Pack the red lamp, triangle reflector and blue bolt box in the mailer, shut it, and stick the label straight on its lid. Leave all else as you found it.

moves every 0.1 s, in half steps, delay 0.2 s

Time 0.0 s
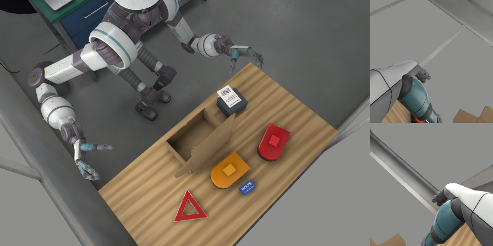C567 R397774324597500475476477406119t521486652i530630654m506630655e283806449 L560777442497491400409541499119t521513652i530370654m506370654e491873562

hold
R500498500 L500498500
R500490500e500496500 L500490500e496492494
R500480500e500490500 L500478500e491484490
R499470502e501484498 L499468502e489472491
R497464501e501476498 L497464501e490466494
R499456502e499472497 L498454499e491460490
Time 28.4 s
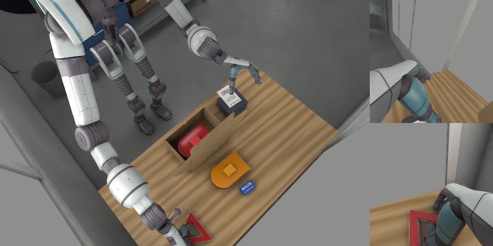C567 R495822245556582510516500401024t525527633i525589635m508554593e384768351 L558776415527571435408500462119t521514652i530372654m505371655e491801532

R500504500i501495500
Rt499503500i500495500
R500502500i500495500
Rt499503500i500495500
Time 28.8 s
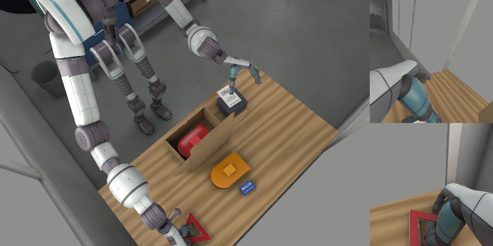C567 R495822245556582509516500401017t525531634i526583635m508554593e384768351 L558776415527571435408500462119t521514652i530372654m505371655e491801532

Rt499503500i500495500
Rt500503500i501495500
Rt500503500i501495500
R500500500t500503500i501495500
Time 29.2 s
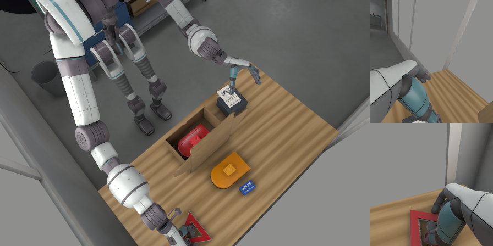C567 R495823245556582509516500401010t524535634i526577635m508554593e384768351 L558776415527571435408500462119t521514652i530372654m505371655e491801532

Rt500501500i500498500
R500502500t500501498i500498498m500500499
Rt500504497i500496497m501500496
R500504500t500506497i501494497
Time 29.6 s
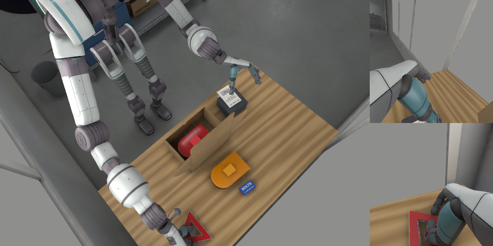C567 R495823245557582509516500401009t524536634i527575636m508554593e384768351 L558776415527571435408500462119t521514652i530372654m505371655e491801532

Rm500500496
Rt500507497i501492497m500500496
Rm500500496
Rm500500496
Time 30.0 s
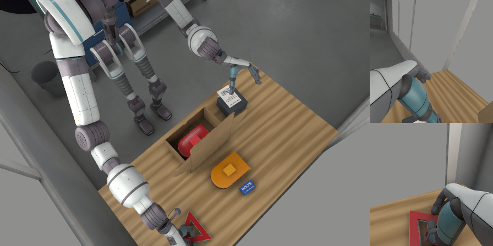C567 R495823245557582509516500401008t524536633i527575635m509554589e384768351 L558776415527571435408500462119t521514652i530372654m505371655e491801532

hold
Rm500500496 L500500500
hold
Rm500500496
R500498500
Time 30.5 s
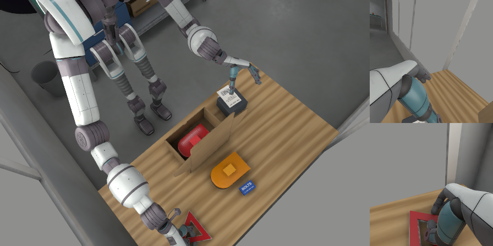C567 R495823245557582509516500401009t524536633i526575635m509554583e384768351 L558776415527571435408500462119t521514652i530372654m505371655e491801532

R500494500m500501498
R498484504
R494472509500502500500
R483462521500506500500
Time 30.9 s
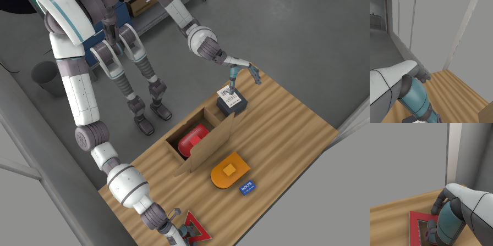C567 R495822245557582509516500401009t524536634i526575636m509555580e383769351 L558776415527571435408500462119t521514652i530372654m505371655e491801532

R468454537500508500500
R452454554500510500500
R442456567501510498500
R435464579503512499500
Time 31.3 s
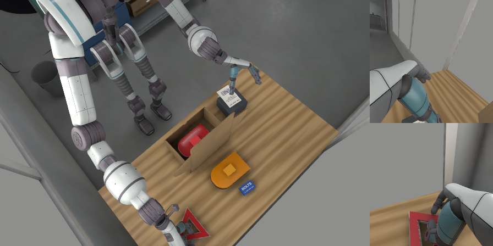C567 R491814250557582506512499401009t524536634i526575636m509555579e372773355 L558776415527571435408500462119t521514652i530372654m505371655e491801532

R431468584502512501500e403530542
R430472586502510501500
R430474586502508501500
R433476589503508499500
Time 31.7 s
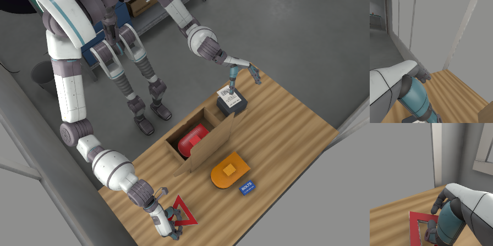C567 R477807265557582501503499400009t524536634i526575636m509555579e352780363 L558776415527571435407500462119t521514652i530372654m505371655e491801532

R434476592502508501500
R440476594502508501500e425512551
R447474597502510501500e432510550
R457474601502510501500e445512551
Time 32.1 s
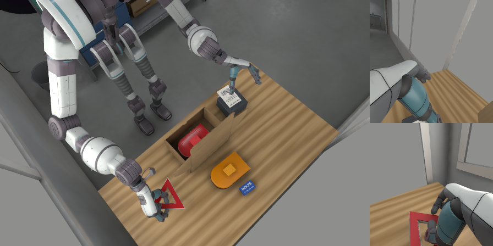C567 R463801283557582497496499400009t524536634i526575636m509555579e336784374 L558776415527571435407500462119t521514652i530372654m505371655e491801532

R468476604502510501500e459516552
R485474606502510501500
R502476607502510501500
R522480606502508501500
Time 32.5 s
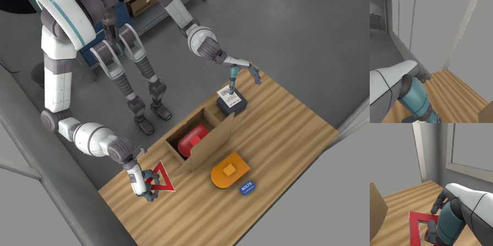C567 R454795303557582492488499401009t524536634i526575636m509555579e327788385 L558776415527571435408500462119t521514652i530372654m505371655e491801532

R540482603502508501500e543536533
R556486596502508501500e563538526
R569490591502506501500e580538522
R580494584502506501500e594538523
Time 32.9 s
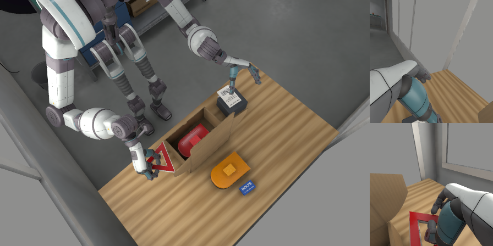C567 R458791324557581488481499402009t524536634i526575636m509555579e334795393 L558776415527571435408500462119t521514652i530372654m505371655e491801532

R587496579502506501500e601534522
R592502572502506501500e604530525 L500500500
R592508566502506501500e605526528
R589512558502506501500e596520529
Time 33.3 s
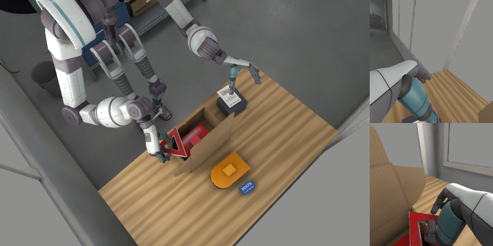C567 R473790341556582486476500403009t524536634i526575636m509555579e353802398 L558776415527571435408500462119t521514652i530372654m505371655e491801532

R579516550500506500500e584514528
R561514536500506500500e564508524
R542514524e543506517
R523508512500502500500t502507497m500501499e524502510
